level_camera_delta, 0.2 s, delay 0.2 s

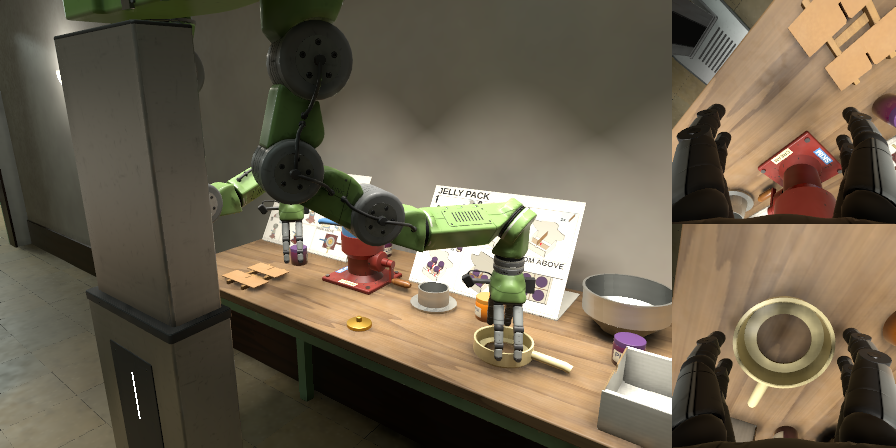R 337 520 918, -1 100 0, 20 0 98, 126, tips 18 -74 147, 18 74 147, -18 74 147, -18 -73 147. L -134 439 1292, 0 100 0, -8 0 100, 126, tips 18 74 147, 18 -74 147, -18 -74 147, -18 74 147. Base. Camera 1344, -1 27 96, 100 3 0

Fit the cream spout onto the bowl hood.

R500517500500500499499t500500500i500500500m500500500r500500500 L500500500t500500500i500500500m500501500r500499500 B500500500
